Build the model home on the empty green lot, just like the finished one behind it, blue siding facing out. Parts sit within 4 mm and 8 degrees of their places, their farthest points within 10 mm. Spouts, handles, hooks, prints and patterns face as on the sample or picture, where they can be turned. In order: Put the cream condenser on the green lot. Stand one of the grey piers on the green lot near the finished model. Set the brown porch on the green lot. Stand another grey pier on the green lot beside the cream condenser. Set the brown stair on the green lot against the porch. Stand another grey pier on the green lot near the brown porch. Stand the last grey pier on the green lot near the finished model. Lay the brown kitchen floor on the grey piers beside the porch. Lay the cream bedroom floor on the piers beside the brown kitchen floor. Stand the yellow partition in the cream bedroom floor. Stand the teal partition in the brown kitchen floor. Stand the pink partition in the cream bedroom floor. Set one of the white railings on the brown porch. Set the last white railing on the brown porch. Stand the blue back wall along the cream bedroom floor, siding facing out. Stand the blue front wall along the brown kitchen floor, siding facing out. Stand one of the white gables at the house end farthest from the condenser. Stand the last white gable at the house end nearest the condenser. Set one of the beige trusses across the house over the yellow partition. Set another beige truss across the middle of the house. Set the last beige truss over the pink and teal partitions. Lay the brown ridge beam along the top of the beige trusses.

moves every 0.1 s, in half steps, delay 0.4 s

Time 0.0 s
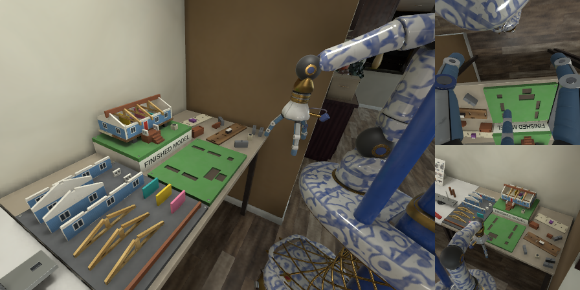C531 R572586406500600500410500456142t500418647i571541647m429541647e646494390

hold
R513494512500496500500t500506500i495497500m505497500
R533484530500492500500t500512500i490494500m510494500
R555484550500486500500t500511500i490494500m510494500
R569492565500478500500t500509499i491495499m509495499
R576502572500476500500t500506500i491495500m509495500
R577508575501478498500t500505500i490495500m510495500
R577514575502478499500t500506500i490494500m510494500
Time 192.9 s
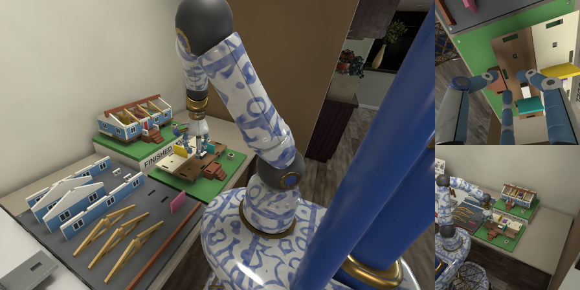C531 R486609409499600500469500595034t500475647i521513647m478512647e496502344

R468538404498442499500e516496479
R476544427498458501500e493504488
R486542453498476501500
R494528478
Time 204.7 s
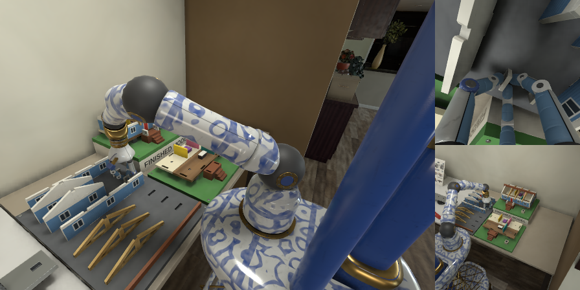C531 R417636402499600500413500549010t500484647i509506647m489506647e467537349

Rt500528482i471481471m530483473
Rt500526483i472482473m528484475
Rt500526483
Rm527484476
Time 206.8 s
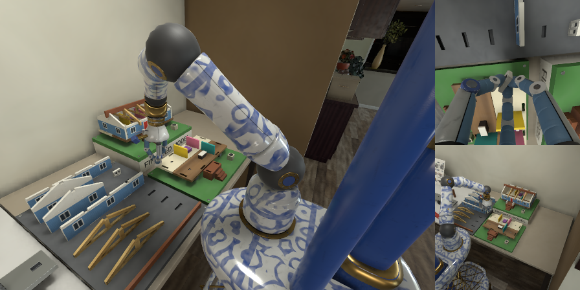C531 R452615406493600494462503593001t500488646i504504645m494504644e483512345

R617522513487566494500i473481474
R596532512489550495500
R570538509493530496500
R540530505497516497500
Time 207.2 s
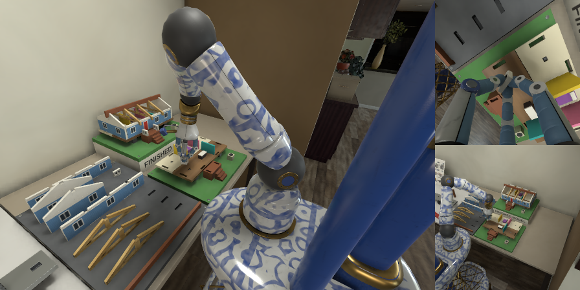C531 R478615410489599489508512599001t500488646i504504645m494504644e489507350

R516514502
hold
hold
hold
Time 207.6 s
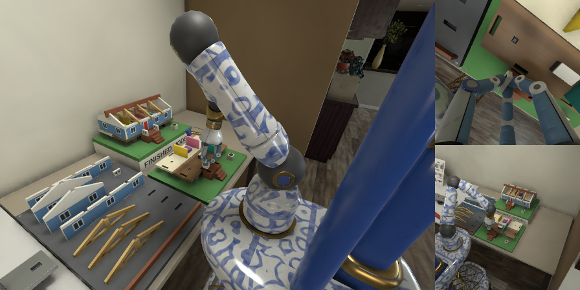C531 R498621412486598485543519588001t500488646i504504645m494504644e490508360

R499502498507498498500
R499508496518498496500e496494468
R499508496519498497500e499494466
R499504498511498499500
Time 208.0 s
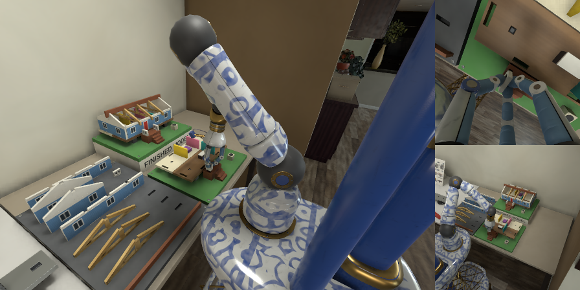C531 R500623412487598485546519587001t500488646i504504645m494504644e489509362

R500502500
R502502501
R500504500
R500504500
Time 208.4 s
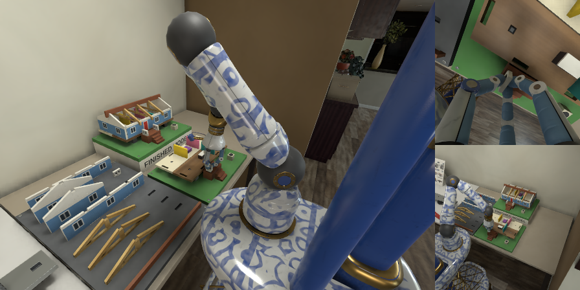C531 R500624412489599495545510589001t500488646i504504645m494504644e489508358

R500506500
R500508500
R500510500
R500512500
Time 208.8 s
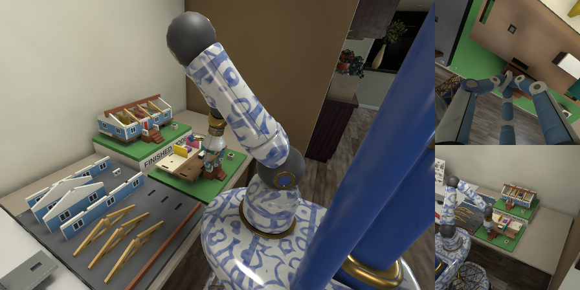C531 R500625412489599495544509589001t500488646i504504645m494504644e489508357

R500512500
R500512500
Rt500526483i474481475
hold
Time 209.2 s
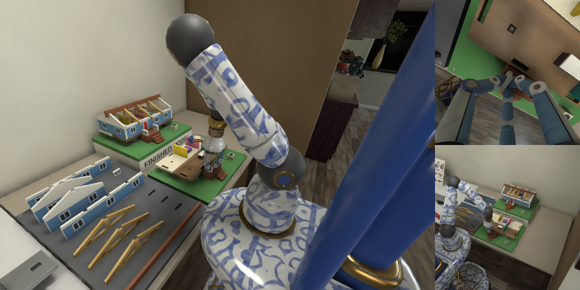C531 R500626412489599495544510589001t500488646i504504645m494504644e488509358

hold
R500504500t500518490i482487486m519489486
R500500500t500504498i495497497m505497497
Rt500499500i501500500m499500500
Rt500499500i502500500m498500500
Rt500499500m498500500
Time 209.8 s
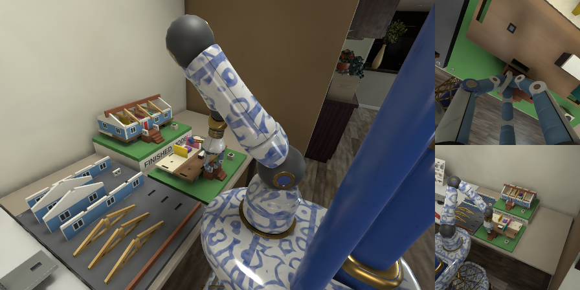C531 R500627412488599495544510589001t500487646i505504645m494503643e488510359

R500500500t500498500i502501500m498501500
R500496500t500493499i510505500m492504501
R500490500t500487499i518508500m484508502
R502478501t500490500i516507501m485508503
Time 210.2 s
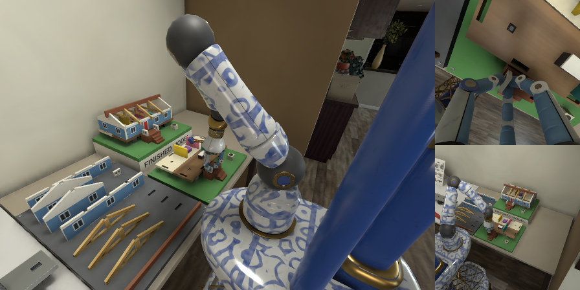C531 R500627412489599495544510589005t500485647i506505645m493504644e488509359

R499464502t500497501i509504502m491505502
R483450502500492500500i502501501m497502501
R460442502502482501500e512484456
R426452498502464499500
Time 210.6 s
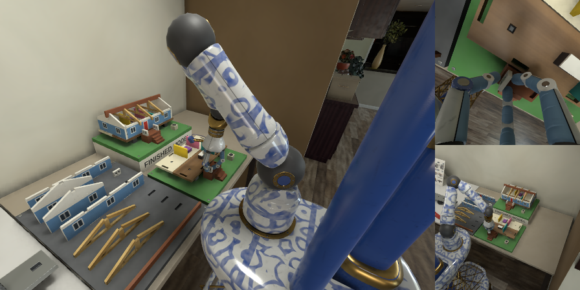C531 R500626412489599495544510589026t500476646i517510645m484509645e488509358

R395466498504448499500
R378478498504440501500
R376486497504440501500e476520487
R376494497504442501500e467528493
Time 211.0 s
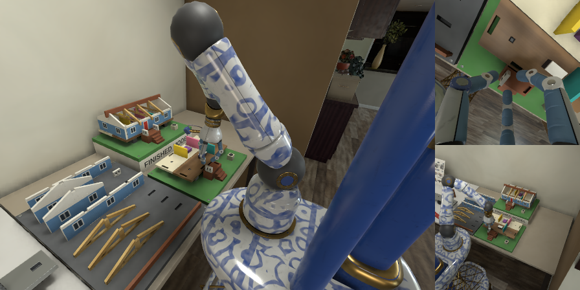C531 R495615413489599495536508593034t500475647i522512646m478512646e492505352

R374500497504446501500e463532498
R374504499504446501500e462538504
R374510499506446502500e460544510
R376514497506448500500e459548514
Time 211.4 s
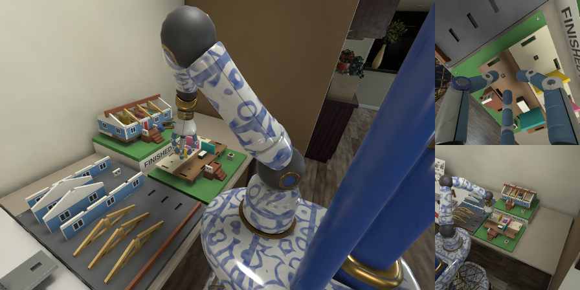C531 R470611412492600494494506600034t500475647i522512646m478513646e489507346

R376518497504448499500e455556519
R376526497504444499500e456564525
R378534498504442499500e459572530
R385542498506446500500e459580535
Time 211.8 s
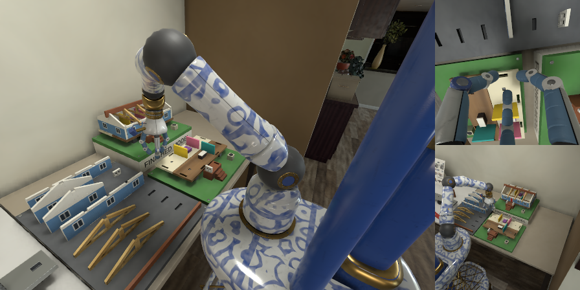C531 R443612411495600495456502590034t500475647i522512646m478513646e480516347

R397550499504452499500e467586539
R423556500502468501500e474580534
R452556501501482502500
R477536500
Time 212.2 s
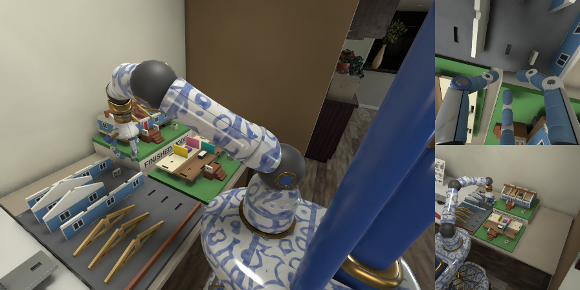C531 R418617410500600498424501565034t500475647i522512646m478513646e470530352

hold
hold
hold
R502516501t500503500i498499500m502499500
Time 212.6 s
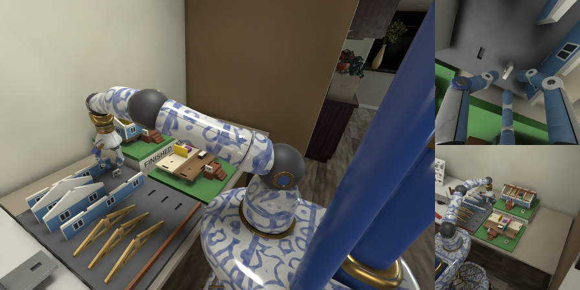C531 R404628410501600500412501548034t500475647i522512646m478513646e464546359

R502532501t500506500i496498500m504498500
R500536500
R500528500t500506500i496498500m504498500
R502514501t500506500i496498500m504498500
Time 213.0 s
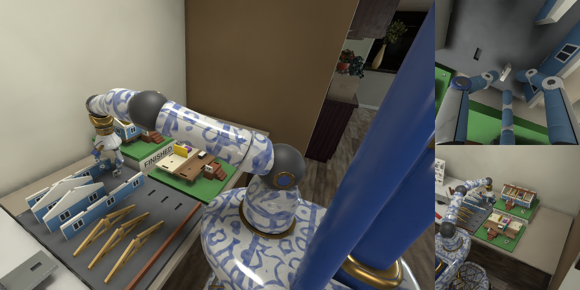C531 R403629410500600500412500548034t500475647i522512646m478513646e464547359

R502506501t500506500i496498500m504498500
Rt500506500i496498500m504498500
Rt500506500i496498500m504498500
Rt500501499i496497500m504497500
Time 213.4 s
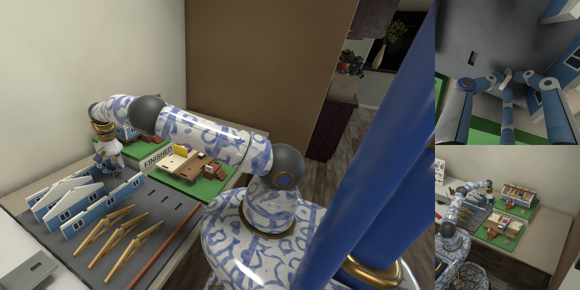C531 R403635410500600500412500548023t500482647i518510646m482510646e463550360

Rt500500499i501500500m504497500
Rm505496500
Rm506496499
Rt500507497i491495496m508495495
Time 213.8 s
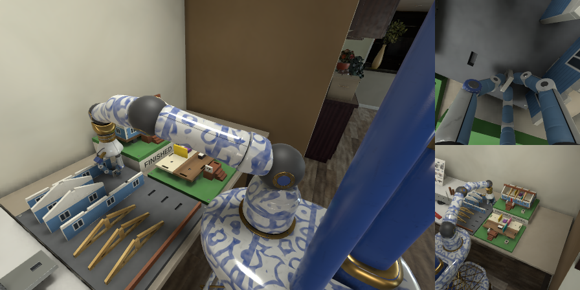C531 R403636410500600500412500548014t500488648i514509647m486509647e463550360

Rt500518491i478487487m519489486
Rt500526484i469482477m528483476
Rt500527482i472482476m528482474
Ri475483478m524483478
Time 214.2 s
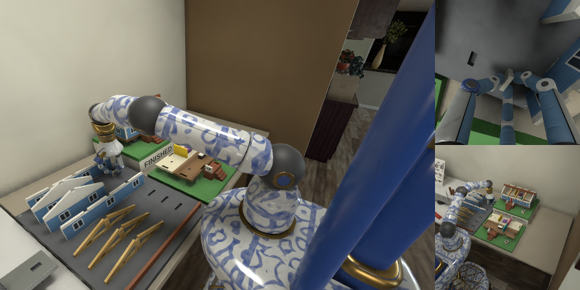C531 R403636410500600500412500548012t500487647i514508646m490507647e463550360

hold
hold
R498484501
R499470502
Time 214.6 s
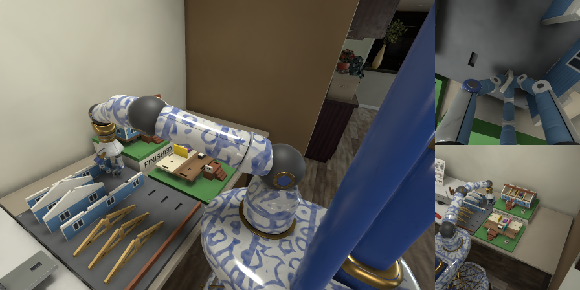C531 R404636410500600500412500548002t500489646i506506643m496505643e463550360

R511458499501504502500m525483477
R527454493499510502500
R550450485498520501500
R569454482498530501500e525426453
R580462480496536501500e530430452
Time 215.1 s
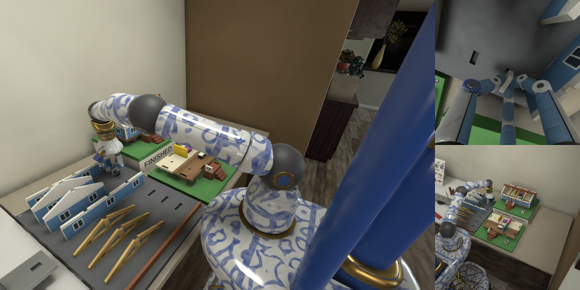C531 R403633410500600500412500548002t500489646i506505643m495505643e464549360

R581470483496538501500e529438460
R580476487496538501500e531444469
R584478490494538500500e534448476
R587482493494536500500e532454482
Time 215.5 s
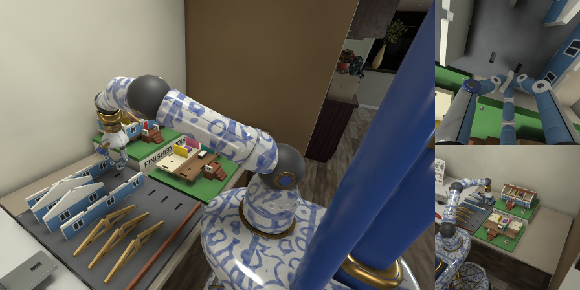C531 R413623407498600499420499560001t500489646i506505643m496505643e468535352

R590484498494538500500
R593486501494538498500
R592488504494536498500
R593492509494538498500
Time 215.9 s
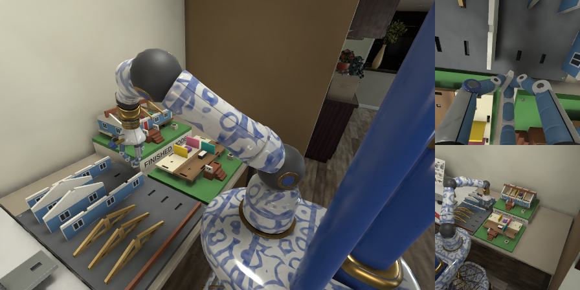C531 R430618404495600496439500579001t500489646i506505643m496505643e475522345

R596494514494538498500e525476507
R595494518492538498500
R594496521492538498500
R590500527492536498500
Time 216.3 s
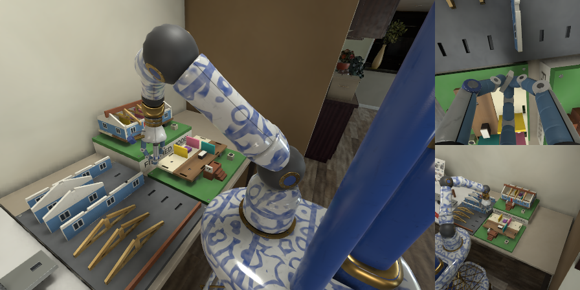C531 R449615404493600494462503593001t500489646i506505643m496505643e482513343

R588502528492536498500
R583504531492536498500e503502534
R580506534493536496500e498508539
R577508538493536496500e496512546
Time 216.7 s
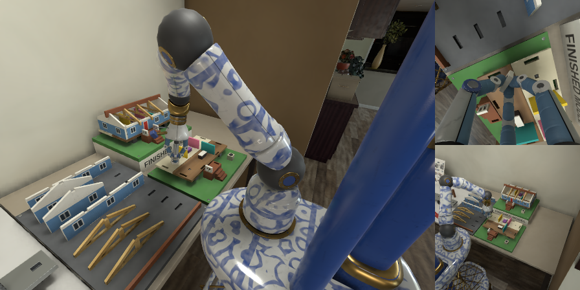C531 R469614408491599491490508599001t500489646i506505643m496505643e488508346

R572510538492536498500e495514555
R575516543493536496500e495522565
R575522545493534496500e495528571
R562528540495524496500e497530565
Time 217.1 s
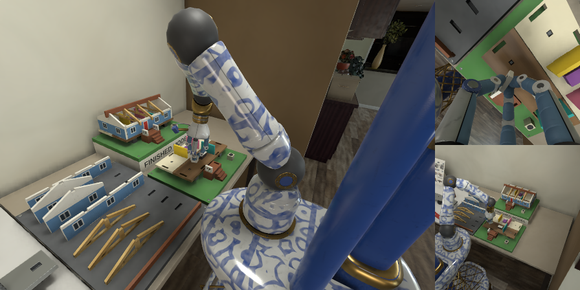C531 R487615414489599488517514598001t500489646i506505643m496505643e490507355

R544530529498514499500i476483479m525482476e498526551
R523520515500506500500
R507508504
hold
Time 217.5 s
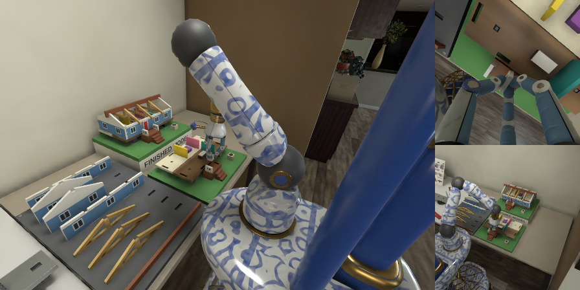C531 R503618423487598485542519589001t500489646i506505643m496505643e489512368

hold
hold
R500504500504502501500
R501508498508504502500
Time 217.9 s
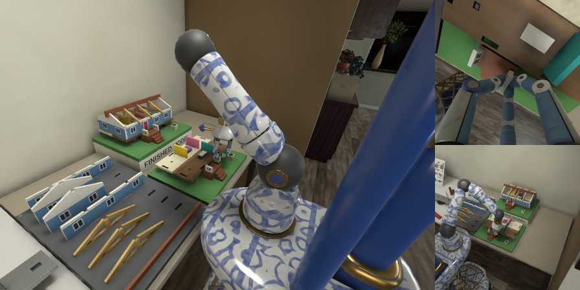C531 R509623427487598484547520586001t500489646i507505643m496505643e489515376

R501506498
hold
R500504500
R500506500
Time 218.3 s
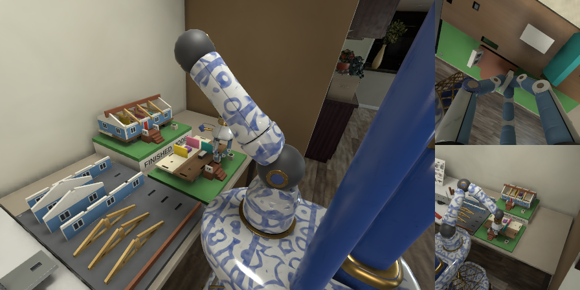C531 R509623427486598486548519586001t500489646i507505643m496505643e489515375

R500508500
R500510500
R500512500
R500512500
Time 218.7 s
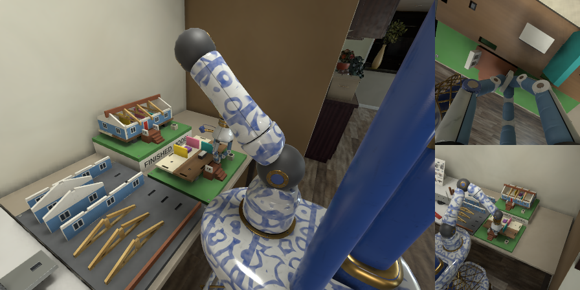C531 R509624427486598488549517586001t500489646i507505643m496505643e489515375

R500512500
R500508500
hold
hold
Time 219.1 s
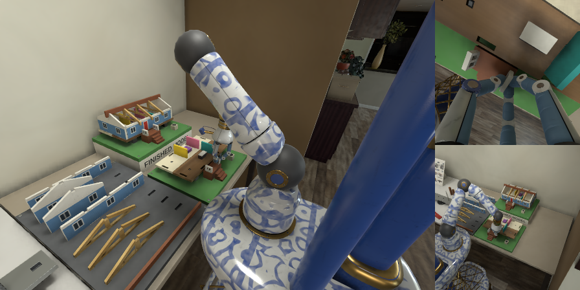C531 R509626427486598488549517586001t500489646i507505643m496505643e489516376

R500504500t500517491i485490490m515488488
R500500500t500503499i498498499m502498499
Rt500499500i501500500m499500500
Rt500499499i501500500m498500500
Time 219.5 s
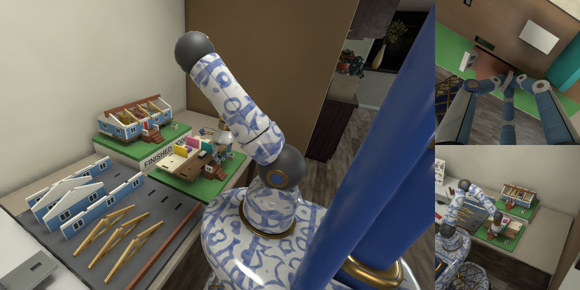C531 R509627427485598488549517586000t500489646i506505643m497505642e489516377

Rt500499499i502501500m498500500
Rt500498499i502501500m497501500
R500496500t500493500i509504501m490504502
R500490500t500488500i515508502m482507503
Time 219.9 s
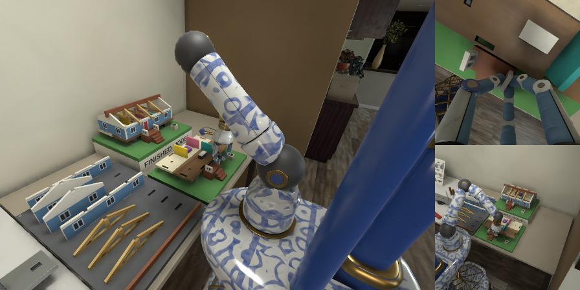C531 R509627427486598488549517586004t500486647i508506644m496506643e489516377

R501478502t500491501i515507503m480508504
R498466501i507504502m490504502
R484458491502492501500m497501501
R465456476501484502500m501500500
R437464458503468503500i499499500e501472434
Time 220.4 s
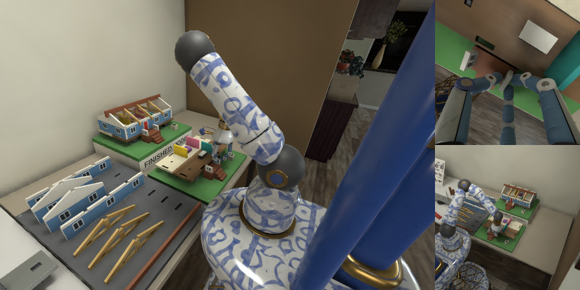C531 R509626427486598488549517586020t500479646i515509644m487509644e489516376

R413476445505454504500m501500500
R403486438506446502500
R403492438506446502500
R401494438506448502500e500492438
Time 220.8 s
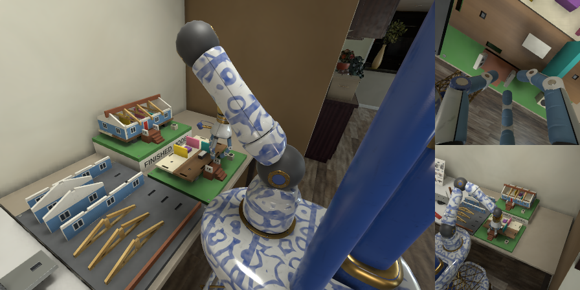C531 R505618425486598488544517588036t500474647i522513646m477513646e491510369

R399496437504452501500e497498441
R399496435506452502500e496502447
R401498436505454504500e494504453
R401500436506454502500e489510456
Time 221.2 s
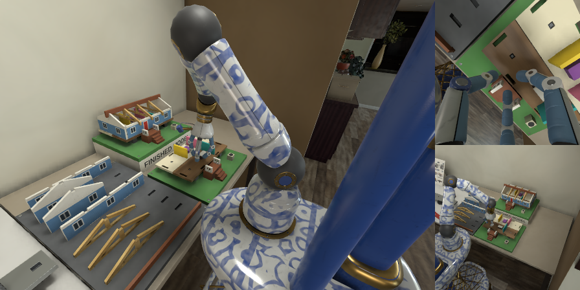C531 R486614412489599488508513599035t500474647i522512646m478513646e491505354

R399502437506454502500e486516459
R399504437506454500500
R401504436508454500500
R401506436508450500500
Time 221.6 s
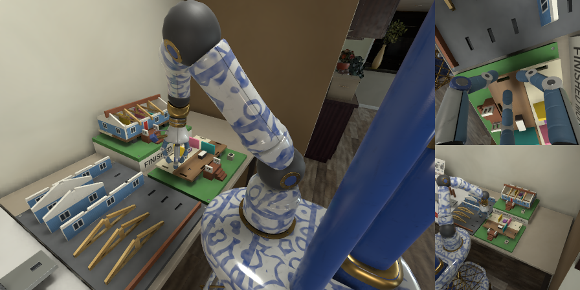C531 R465614399492599489474508596035t500474647i521512646m478513646e490506341

R399508435508448500500
R403514438508450500500e467540470
R410518442508454500500e466544472
R428522453506468500500
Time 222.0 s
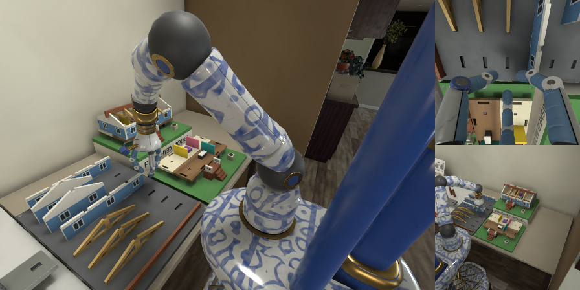C531 R444614385497600493443504582034t500474647i521512646m478513646e487510333

R449522467504480501500
R471514484
R491504495
hold
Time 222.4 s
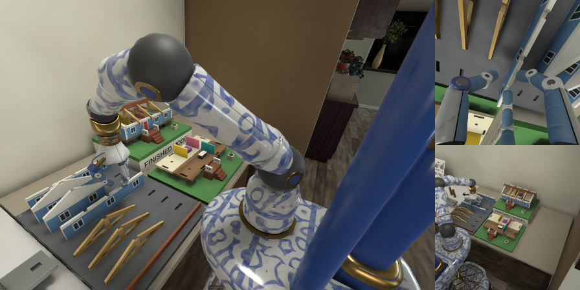C531 R424617372499600498417501556034t500474647i521512646m478513646e480518326

R502500501500500500500
hold
Rt500504499i498499500m502499500
R502512501498500499500t500506499i496498500m504498500
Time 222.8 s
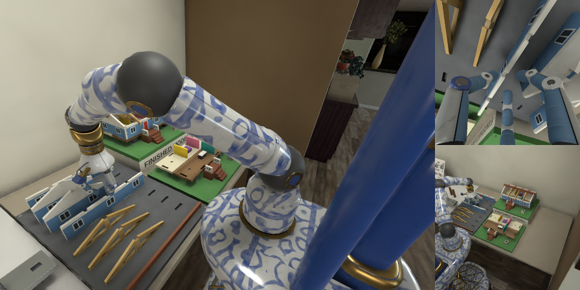C531 R416620367500600500412500548034t500474647i521512646m478513646e477523325

R502526501499500498500t500506500
R500536500t500504500i496498500m504498500
R500536500t500504500i496498500m504498500
R500530500t500505500i496498500m504498500
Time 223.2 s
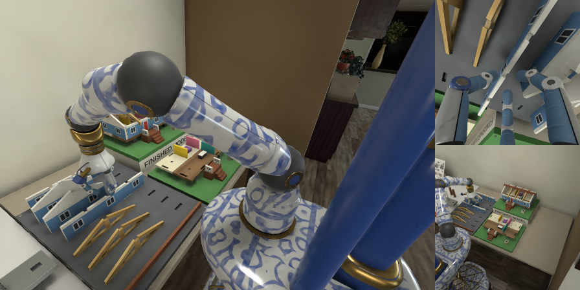C531 R417620367500600500412500548034t500475647i521512646m479513646e477523325

R502524501i496498500m504497500
R502514501t500505500i496498500m504497500
Rt500505500i496498500m504497500
Rt500499500i496497500m504497500
